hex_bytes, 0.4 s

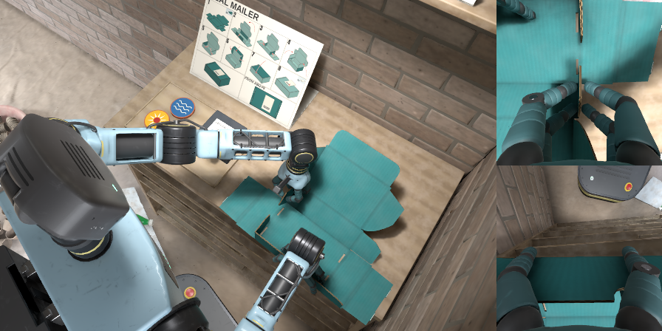R 127 1176 301, 1 100 1, -76 0 65, 112, tips 19 -66 130, 19 67 131, -19 66 131, -19 -66 131. L 106 1119 510, -8 99 -9, -76 0 65, 9, tips 19 14 130, 19 -11 129, -19 -10 129, -19 11 129. Base. Camera 1989, -1 88 47, 100 1 0

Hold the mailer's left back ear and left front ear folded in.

8008008008008008000007F27FF80B8007FA810800800800800800800800800800800800800FFF8007A17DE8008A37C88008987C480075D7C6800800800
